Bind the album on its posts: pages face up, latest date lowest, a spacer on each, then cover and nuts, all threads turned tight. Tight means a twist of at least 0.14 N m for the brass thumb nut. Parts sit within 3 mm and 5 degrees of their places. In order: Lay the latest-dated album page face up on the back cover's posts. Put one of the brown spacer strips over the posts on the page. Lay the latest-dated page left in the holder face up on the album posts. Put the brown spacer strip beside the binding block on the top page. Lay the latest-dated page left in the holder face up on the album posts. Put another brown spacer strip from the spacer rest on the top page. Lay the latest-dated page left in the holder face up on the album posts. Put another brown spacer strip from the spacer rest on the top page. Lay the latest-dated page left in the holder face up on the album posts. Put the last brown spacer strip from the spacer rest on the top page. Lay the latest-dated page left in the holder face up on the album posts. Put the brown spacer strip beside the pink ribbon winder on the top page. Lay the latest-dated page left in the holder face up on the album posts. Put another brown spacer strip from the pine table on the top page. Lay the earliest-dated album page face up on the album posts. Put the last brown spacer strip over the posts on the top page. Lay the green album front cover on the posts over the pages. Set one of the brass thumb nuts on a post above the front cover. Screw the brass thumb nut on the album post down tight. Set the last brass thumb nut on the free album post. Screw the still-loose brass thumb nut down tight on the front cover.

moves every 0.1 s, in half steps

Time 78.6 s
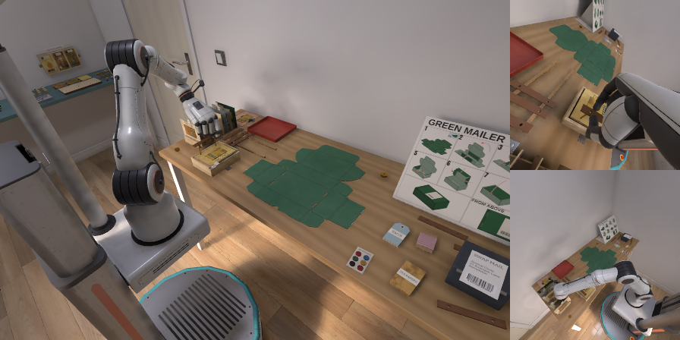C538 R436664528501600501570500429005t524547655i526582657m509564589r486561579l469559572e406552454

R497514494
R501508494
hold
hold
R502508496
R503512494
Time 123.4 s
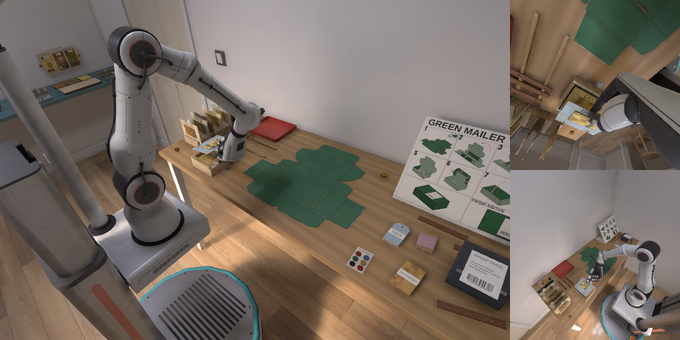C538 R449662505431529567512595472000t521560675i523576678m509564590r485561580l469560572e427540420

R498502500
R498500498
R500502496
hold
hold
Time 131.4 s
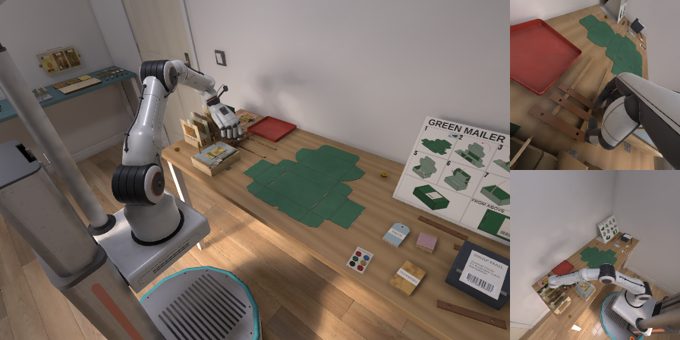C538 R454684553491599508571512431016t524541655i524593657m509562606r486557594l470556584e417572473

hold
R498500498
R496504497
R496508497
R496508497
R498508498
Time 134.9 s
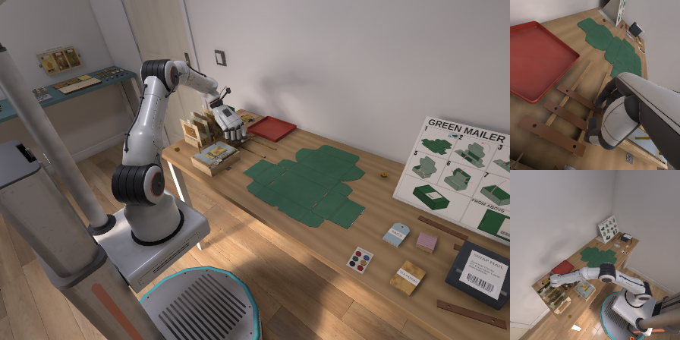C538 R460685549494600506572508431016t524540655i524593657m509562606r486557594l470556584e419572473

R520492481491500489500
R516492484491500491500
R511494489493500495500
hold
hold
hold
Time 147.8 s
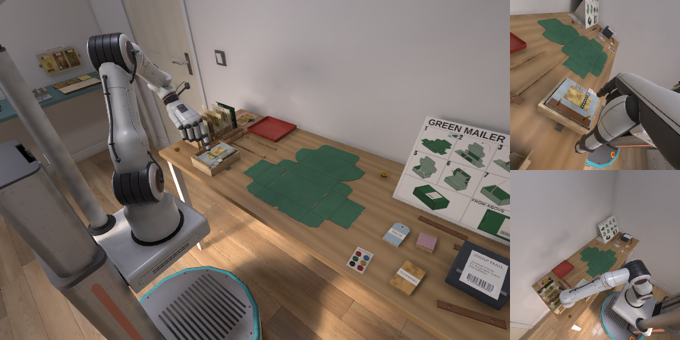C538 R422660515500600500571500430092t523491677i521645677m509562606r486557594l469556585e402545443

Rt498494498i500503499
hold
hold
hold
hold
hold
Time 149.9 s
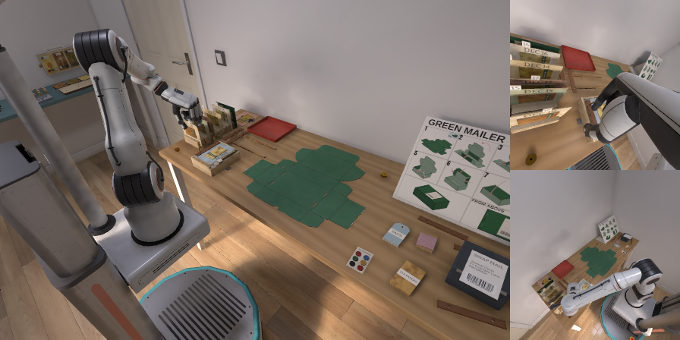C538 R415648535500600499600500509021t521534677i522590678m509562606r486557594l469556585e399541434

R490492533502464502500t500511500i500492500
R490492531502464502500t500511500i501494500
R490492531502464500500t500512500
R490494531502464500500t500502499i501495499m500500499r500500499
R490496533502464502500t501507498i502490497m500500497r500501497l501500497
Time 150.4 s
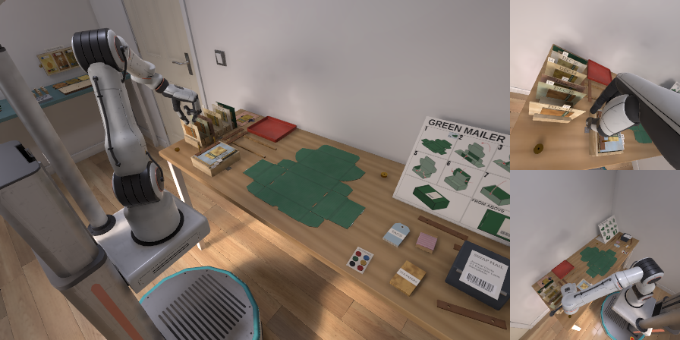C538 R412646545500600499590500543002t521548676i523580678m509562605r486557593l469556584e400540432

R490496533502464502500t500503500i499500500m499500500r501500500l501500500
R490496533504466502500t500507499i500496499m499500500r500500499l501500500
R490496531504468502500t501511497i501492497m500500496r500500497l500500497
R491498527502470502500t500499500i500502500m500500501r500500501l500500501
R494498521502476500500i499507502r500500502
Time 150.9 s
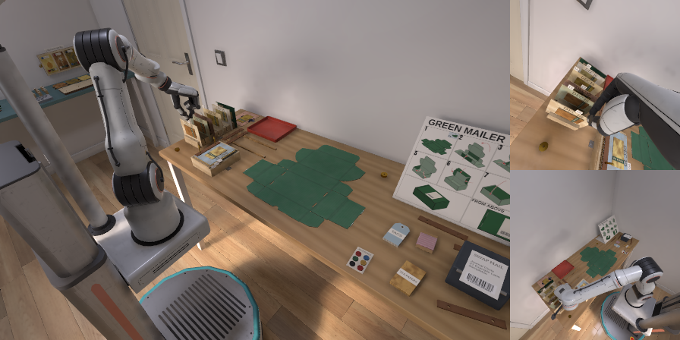C538 R409646554500600499573500568000t522554675i524576676m509562604r486557592l470556583e401540432

R497498512502484500500
R498498504
Rt500500501
hold
hold
R500508498500500502500
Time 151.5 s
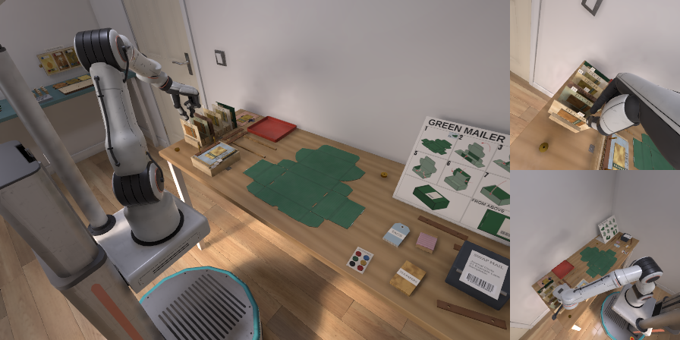C538 R408646556500600500570500572000t522551677i523581678m509562606r486557594l470556585e401540433

R500518498
R500530500
R498536500
R498536500
R500532498
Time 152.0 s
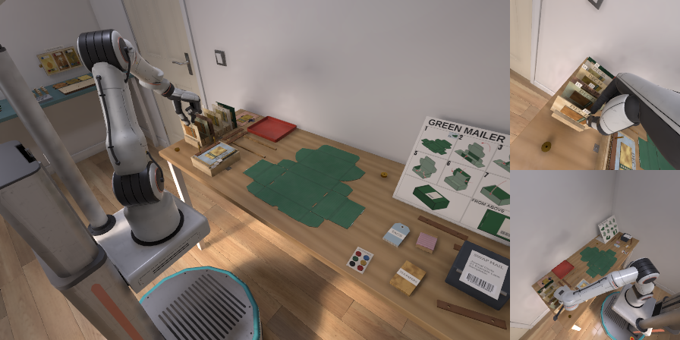C538 R408654556500600500569501572000t522552677i523581678m509562606r486557594l470556585e401542436

R502524498
R502516498
R500506498
hold
hold
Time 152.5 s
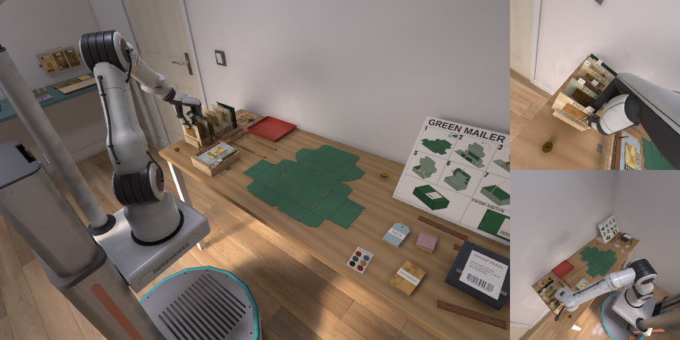C538 R408659556500600500569500572000t522552677i523581678m509562606r486557594l470556585e401543438

Rt500504500i500498500
Rt500506500i501495500
Rt500506500
Rt500505500i501495500
Rt500506498i500494498m500500499
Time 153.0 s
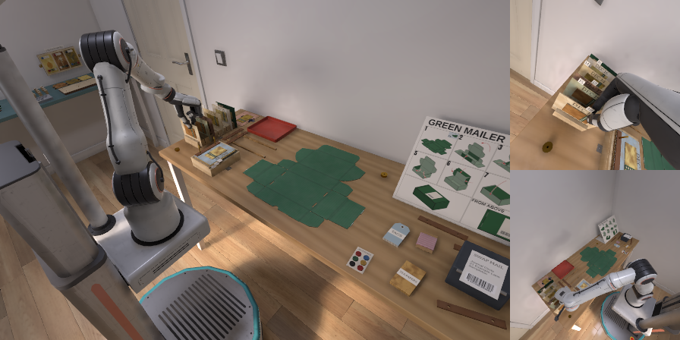C538 R408658556500600500569500572000t522557677i524577679m508562606r486557594l470556585e401543438

R502490498t502517493i503483493m500500496r500500496l500500497
R502478498t503528487i505472486m500499495l501500496
R502450498t503531486i505470485m500500495r500500496l501501496
R500430496i505470486m501500495r500500496l501501496
R500426496m501500496r500500496
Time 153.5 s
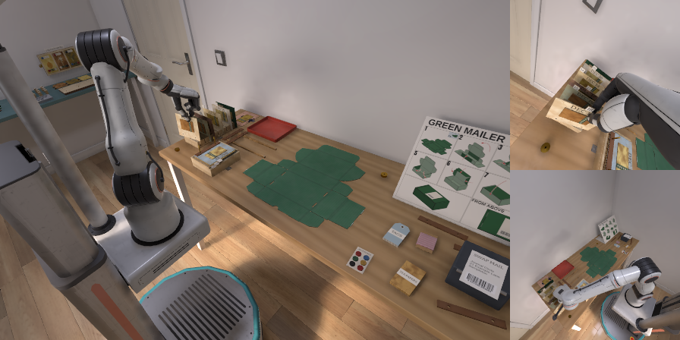C538 R408647556500600500570500572000t521559676i524576678m509562598r486557588l470557579e401541434

R500438498m500500496r500501496l501501497
R502466498m500500496r500501496l500501497
R502488498
Rt505529488m500500496r499501496l500501497
hold
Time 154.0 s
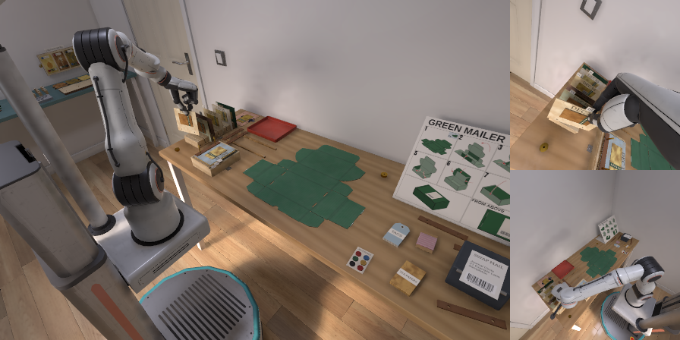C538 R408641556500600500569500572000t521559676i523576678m509562593r486558582l470558575e401540431

Rm500501496r499501497l500501497
R505492493500504504500
R510486487499508508500m500502498r500502498
R519478475500516516500
R526474467498522520500
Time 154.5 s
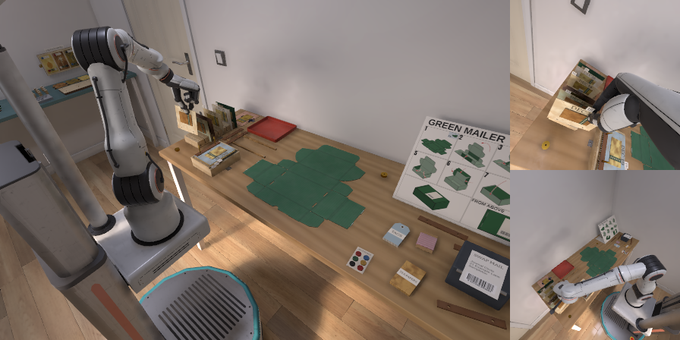C538 R411638552491600500575507565000t521559676i523576678m509564589r486560579l469559572e403539428

R531474460497524525500
R533476458497526527500
R537480453497526527500
R538484451497526525500
R538490449497528525500
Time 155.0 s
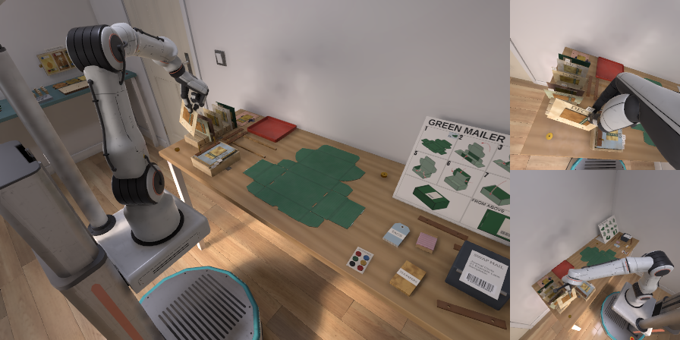C538 R419633541468595503585527545000t521559676i523576678m509564589r486560579l469559572e406537419

R536492449497528527500
R536496449495526527500
R538498449495526525500
R538502449497526525500
R538504449497526525500
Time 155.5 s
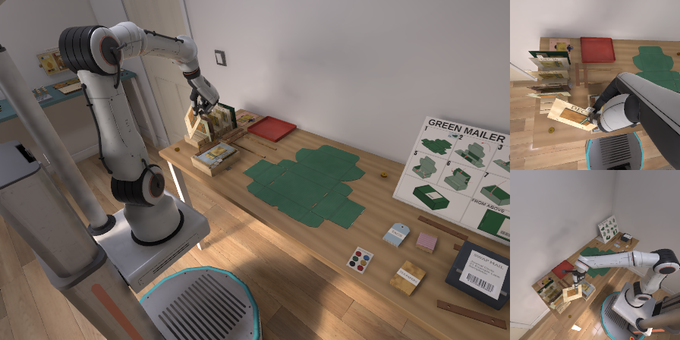C538 R428632528447584513584549522000t521559676i523576678m509564589r486560579l469559572e407535411

R536508449495526525500
R536510447495526525500
R536512447497526525500
R534514449497526525500
R534518449497528527500
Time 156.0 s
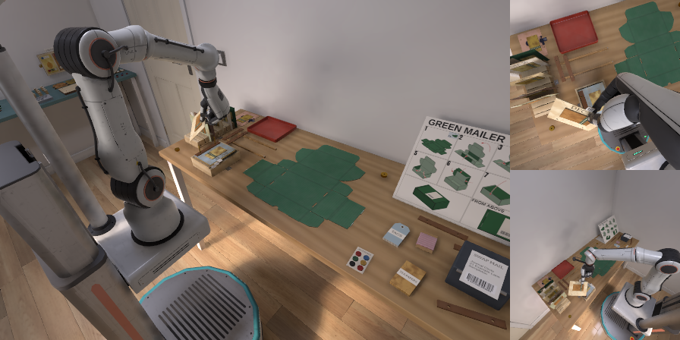C538 R437634515433570526572569500000t521559676i523576678m509564589r486560579l469559572e407535406

R532520450497526527500
R532522452497526525500
R530526452495526525500
R528530452495526525500
R527534454497526525500
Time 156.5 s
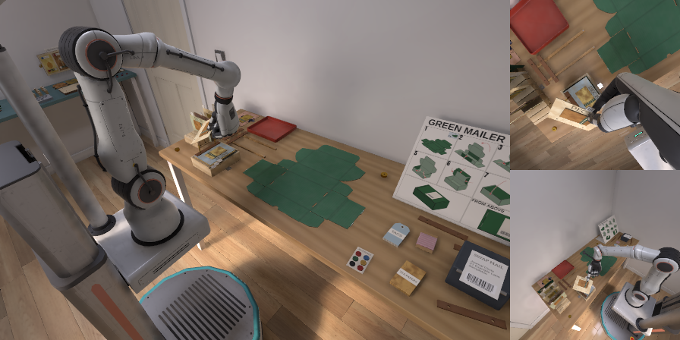C538 R445641503427553543551584482000t521560676i523576678m509564589r486560579l469559572e409535406

R527538456497526525500
R523540459497526525500
R522544463497526525500
R518546468497526525500
R514548470497526525500
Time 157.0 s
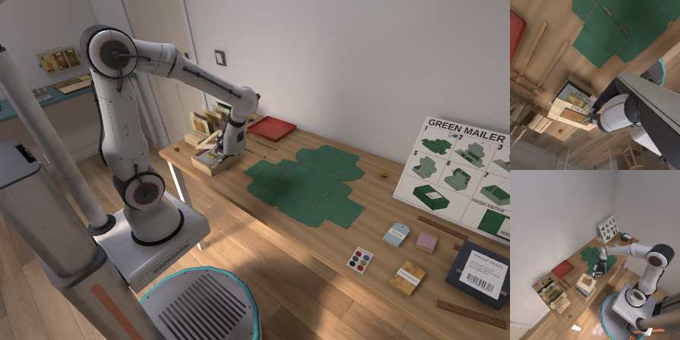C538 R451652494429536560523593471000t521560676i523576678m509564589r486560579l469559572e416536411

R511544474497524523500t506529488r500501500
R508534481496518517500
R505522489497512510500
R502510496
hold
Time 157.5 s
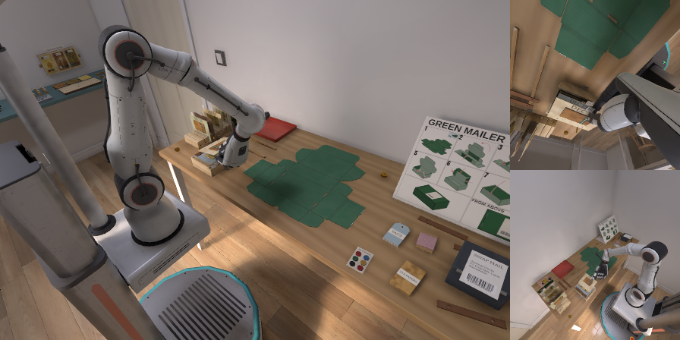C538 R453658492433529568508594468000t521560676i523576678m509564589r486561580l469559572e424538414

hold
hold
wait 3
R498500500
hold
hold
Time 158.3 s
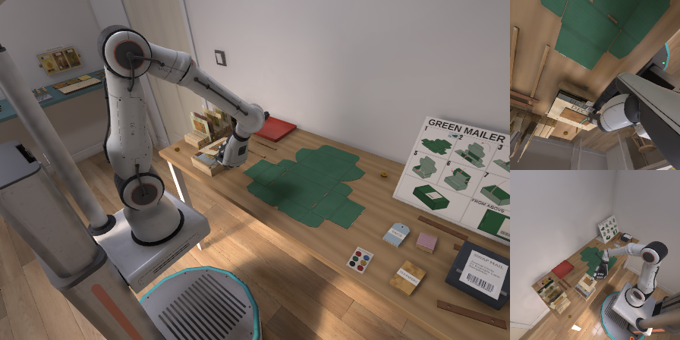C538 R453659492433530568508594467000t521560676i523576678m509564589r486561580l469559572e424538414

hold
R495494507504498500500
R490490515506498499500
R479490523504498500500
R471492526
R473498523
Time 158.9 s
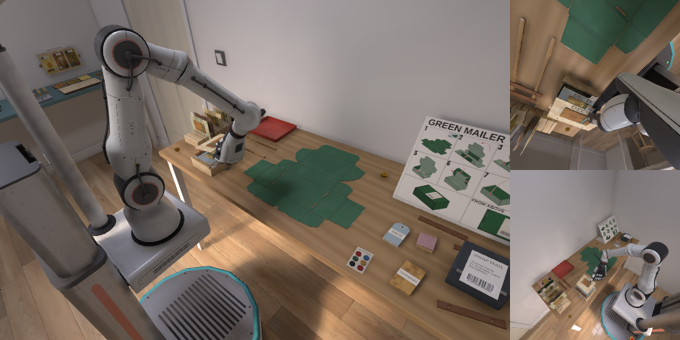C538 R449657496432528568509595470000t521560676i523576678m509564589r486561580l469559572e422537414

R480500519
R487504512
R493508507
R495510505
R494510503
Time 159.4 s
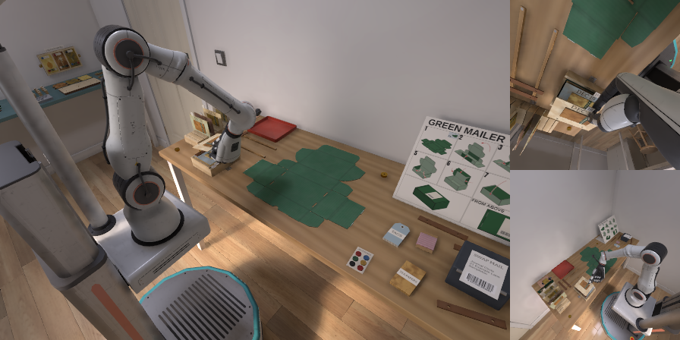C538 R445659500432528568509595470000t521560676i523576678m509564589r486561580l469559572e422538415

R494510501
R496510502
R498508500
R500506498
R500504498
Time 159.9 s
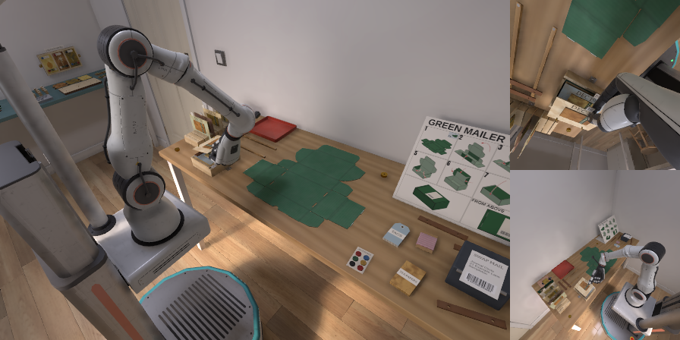C538 R444661501432528568509595470000t521560676i523576678m509564589r486561580l469559572e423538416

hold
hold
hold
R500504500498500498500
R500510500
R500516500498500496500
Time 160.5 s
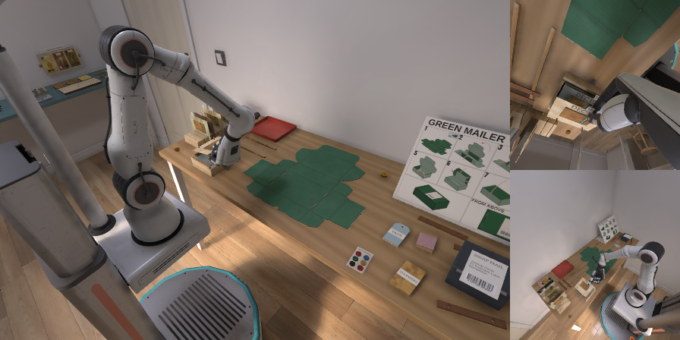C538 R444663501433530568510594469000t521560676i523576678m509564589r486561580l469559572e424538417

R500520500495500495500
R498520500t507528488
R496514500498500496500
R498508500
Rt505521492i504476490
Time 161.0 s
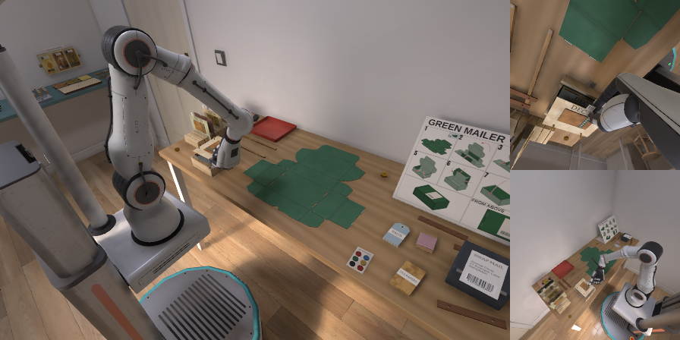C538 R444667500433533567513593467000t521560676i523576678m509564589r486561580l469559572e424539418

Rt502507498i502492497
Rt500499500i500501500
Rt500499500
Rt500498500i500501500
R498498500t501498500i500501500
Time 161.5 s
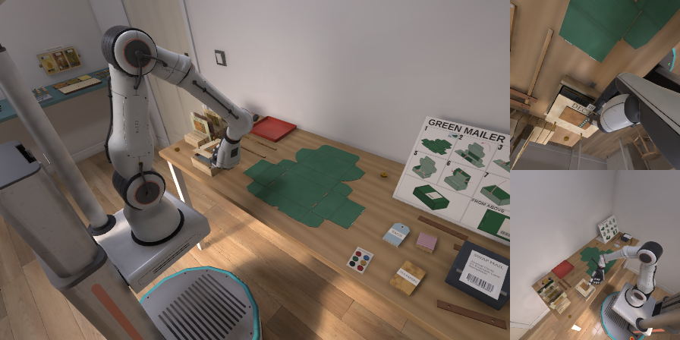C538 R444668501434533567513593467000t520557676i523579679m509564589r486561580l469559572e424539419

Rt501494500i500504499m500499502r500499502l500499502
Rt501493500i499505499m500501505r500498506
Ri499504500m500499507r500498505l501497507
Rm500498511r500498509l501498505
Rt500499501
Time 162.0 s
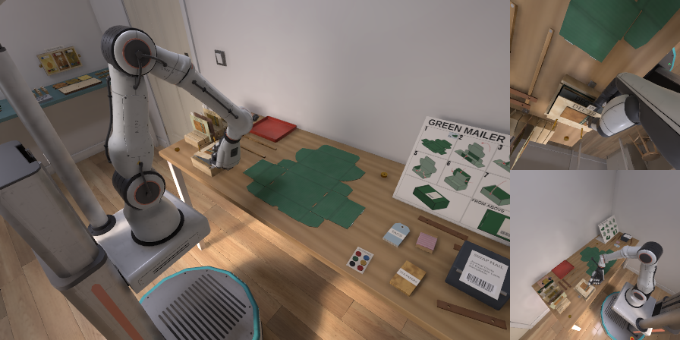C538 R444667501434533567513593467001t521550676i522583678m509562600r486558588l469556579e424539418

R507498491m499501505r500499507l501498504
R514496484m499500503r500500503
R523488475m500500503r500500503l501499503
R529478470l500500502
R532456468l500501502
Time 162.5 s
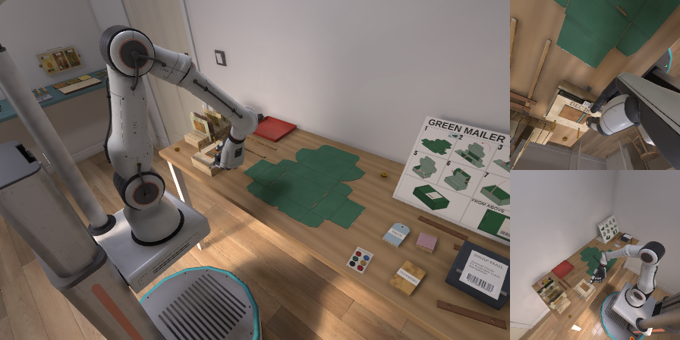C538 R450664495434533567513593466002t521550677i522584678m509562605r486557594l470554583e424538416

R531438472i500499500
R522438479
R512452486
R505474495
R502490500
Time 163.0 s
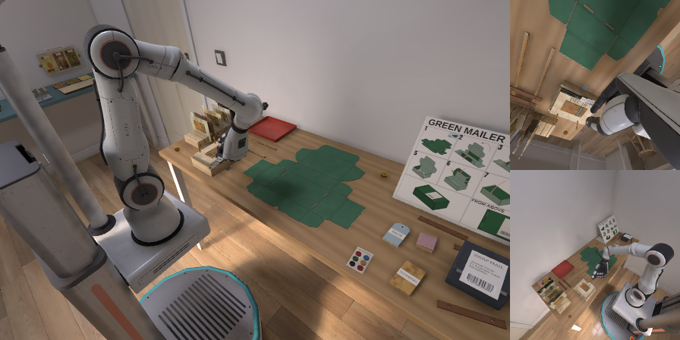C538 R454652491434534567513593466001t521550677i522583678m509562605r486557594l470555584e418536410

hold
hold
hold
Rt500493501i499510502
Rt499474504i498531504
Rt499454502i497549501
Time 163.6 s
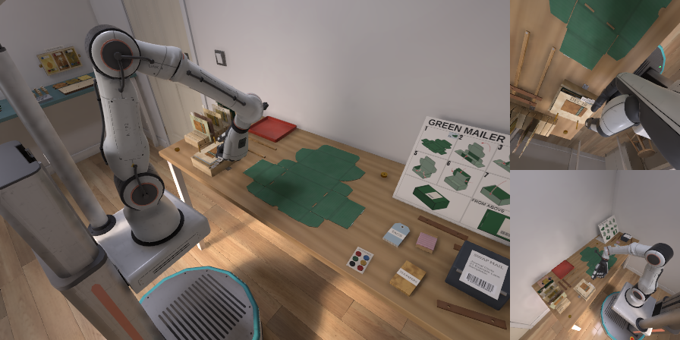C538 R454652491434533567513593467016t521541679i521595681m509562605r486557594l470555584e419536411

Rt501449498i499548497
Rt501460495i501535494
Rt501477496
Rt500491497
hold
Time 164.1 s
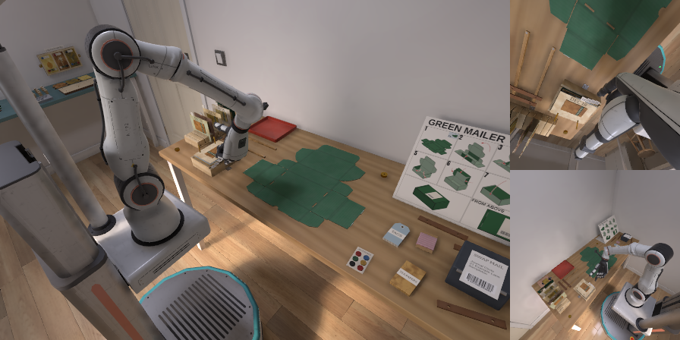C538 R454652491433533567513593467099t522484675i521646677m509562605r486557594l470555584e419536411

hold
hold
hold
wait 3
R499490506496500497500t500505502i500497501
R500480516493500493500t500511502i500492501
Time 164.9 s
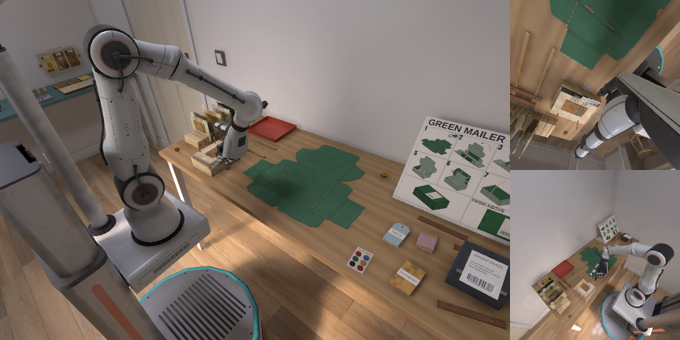C538 R454651492434536566515592465095t521487676i521645677m509562605r486557594l470555584e418536410

R498470534488498487500t500514501i500488501
R498464549486496482500i500488500
R498462565481496478500t500506500i500489500
R499468571481496478500i500488500
R499480577481496476500t500501498i500488500
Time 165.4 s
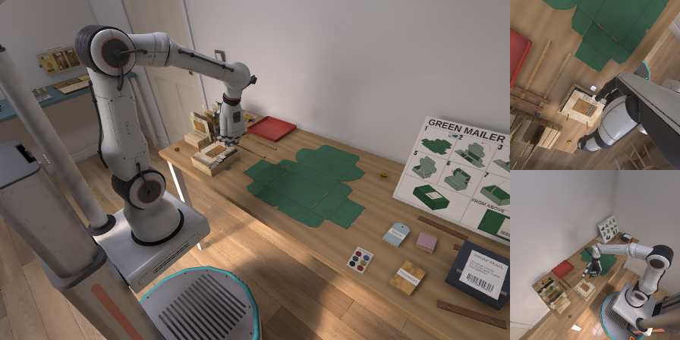C538 R454644508441558556533581451072t521500677i521624678m509562605r486557594l470555584e414536412

R497492577481498476500t500508500i500489500
R498500579481498478500t500512500i500488495
R497506577483496478500t500512500i500488489
R497516575483496478500t500510500i501488482
R495522573483498476500t500509498i502489483
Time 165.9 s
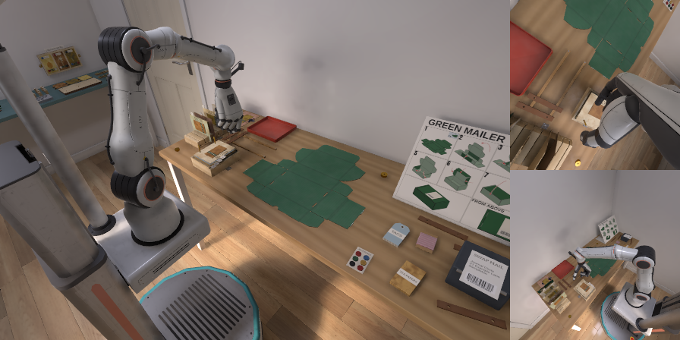C538 R454647528454579541550561439046t521516677i522603663m509562605r486557594l470555584e419540428

R495530571481498476500t500510492i502490490
R496538567481496476500t501511484i502491496
R497546561483496478500t501511480i500496500
R495550555483496478500t501511486i500497500
R494554549483496476500t501511493
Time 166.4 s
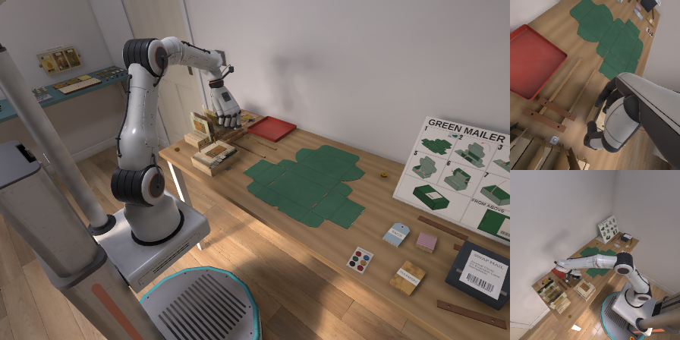C538 R453660545472593523564536432023t523534656i524593657m509562605r486557594l470555584e420552452

R495560545483496476500t499499503i500498499
R495564539483498476500t500503501i501492497m500500497r500500497l500501498
R494566533481498476500t500498499i500499500m499500500r499500500l500500501
R495564527483496478500t502506497
R497562523485496480500m500500502r500500501
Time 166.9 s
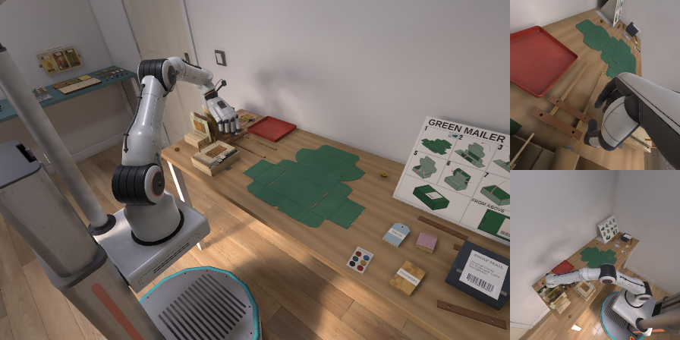C538 R453678554493600505571508430017t524538655i525591656m508562605r485557594l469555585e416571473

R498546514490498485500
R497530506493498491500i500501500
R500512500
R500504498500500498500
hold
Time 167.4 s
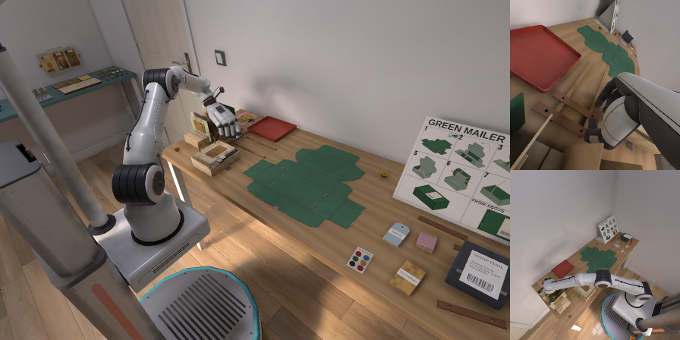C538 R453684555500600499572500430015t524541655i525592656m509562605r486557594l469555585e414580479

hold
hold
R500502496
R500506498498500498500
R500508498498500496500
R500510498498500496500
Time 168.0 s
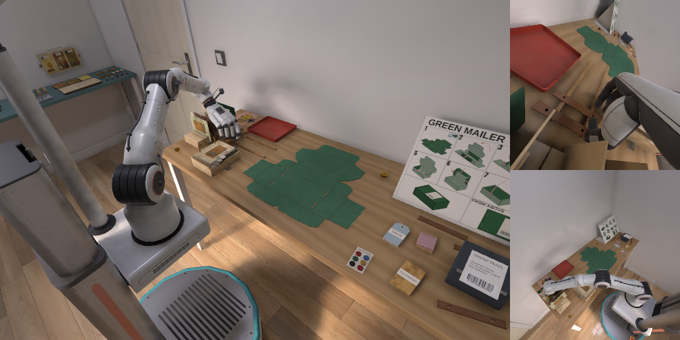C538 R453686555502600498572498431015t524541655i525592656m509562605r486557594l469555585e414582480

R500510498
R502510498
R502508496
R500510496
R500510498
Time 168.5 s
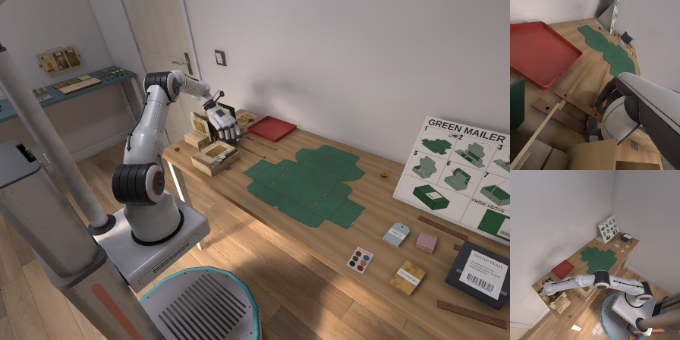C538 R453689555502600498572497431015t524541654i525592656m509562605r486557594l469555585e414584481

R500510498
R500498496t500499501
R500496496
hold
hold
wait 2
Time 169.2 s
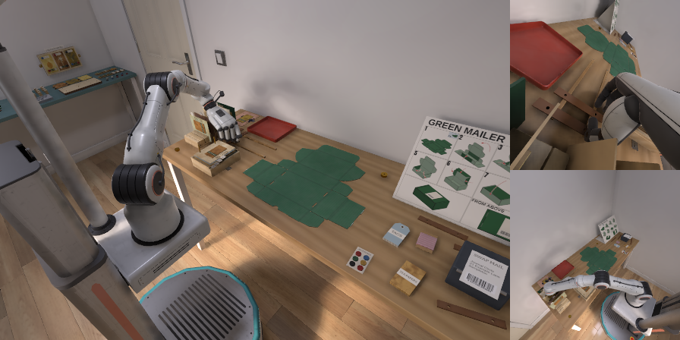C538 R453689555502600498572497431015t524541654i525592656m509562605r486557594l469555585e414584481

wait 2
R500500498
R500502498t500502500i500497500
Rt500504500i500495500
R502502496t500504500
R502502496i500495500
Rt500502500i500495500
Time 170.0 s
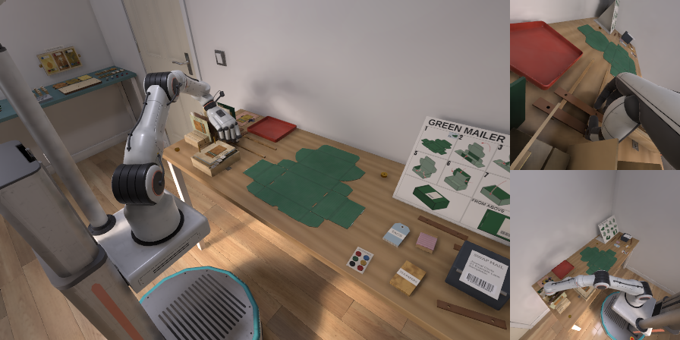C538 R453689555502600498572497431008t524546654i525587656m509562605r486557594l469555585e414584481

Rt500502500i500495500
Rt500502500i500495500
Rt500503500i500495500
Rt500503500i500495500
Rt500501499i500498499l501500499
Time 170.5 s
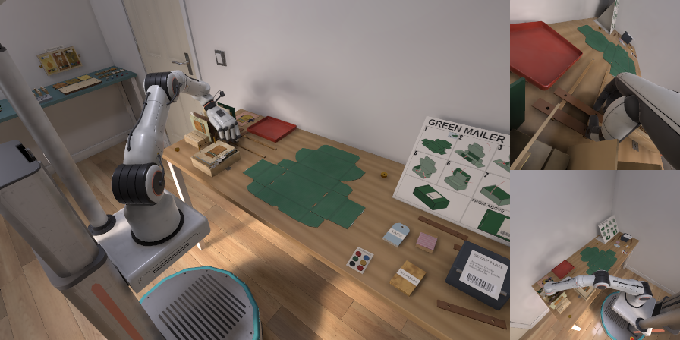C538 R453689555502600498572497430004t524547655i525582657m509562605r486557594l469555585e414584481

Rt501506497i501494496m500500496r500500496l501501497
Rt502511495i502490494l501501496
Ri502489494m500500495r500500496l501501496
R500490498t501512495i502488494m500500495r500500496l501501496
R500478498r500500496
